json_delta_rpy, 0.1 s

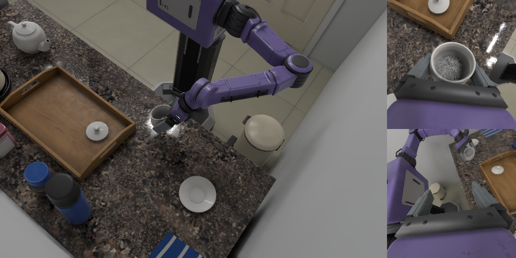R 352 -156 348, 2 84 -54, 98 -11 -14, 94. L 516 248 95, 33 -46 -82, -92 -33 -19, 88. Camera 982 571 1029, -47 -20 -86, -59 79 14

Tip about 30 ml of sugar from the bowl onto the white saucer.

{"left": {"position": {"x": 7.3, "y": 21.5, "z": 0.1}, "rotation": {"roll": 4.0, "pitch": -0.6, "yaw": 1.0}, "grip": 0.83}}
